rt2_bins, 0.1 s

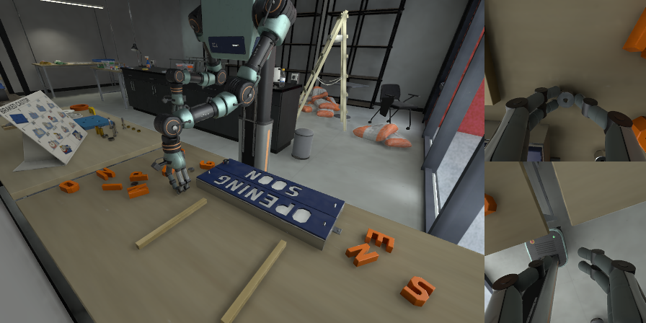R 240 -262 106, 0 0 -100, -17 -99 0, 38, tips 0 -28 145, 12 27 146, -12 27 146. L 548 187 18, 0 5 -100, 9 -99 -5, 21, tips 0 22 145, 12 -16 147, -12 -17 147. Base. Camera 884 801 479, -66 -59 -46, -68 73 3

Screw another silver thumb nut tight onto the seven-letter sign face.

0 128 128 128 128 128 128 178 128 128 128 128 128 128 128 128 128 128 128 128 128 128 128 247 128 125 126 128 129 127 128 130 127 128 128 128
